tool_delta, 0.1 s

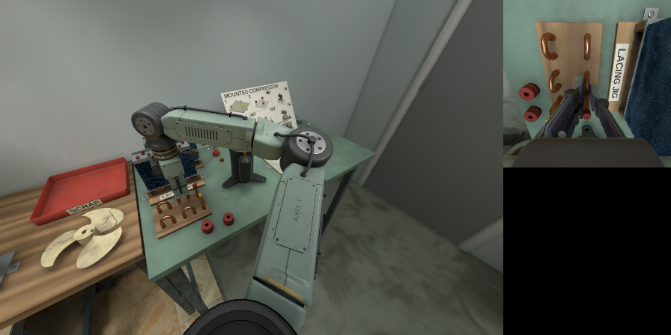R -236 411 385, -1 100 0, -54 -1 84, 9. Base. Head -9 39. Camera 484, 0 63 78, 100 0 0

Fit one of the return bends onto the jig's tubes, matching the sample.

R499503453501499490498
